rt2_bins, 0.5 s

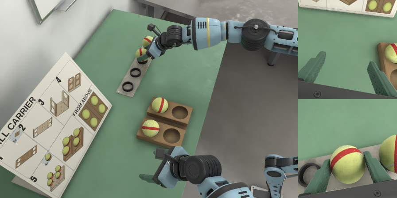R 849 -318 47, 70 -6 -71, -9 -100 0, 61. L 662 239 131, 69 -17 -71, -26 -97 -2, 79. Base. Camera 581 549 904, 16 -58 -80, -97 -26 -1

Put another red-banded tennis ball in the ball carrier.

0 128 127 151 128 128 128 123 128 128 128 128 128 128 72 128 128 128
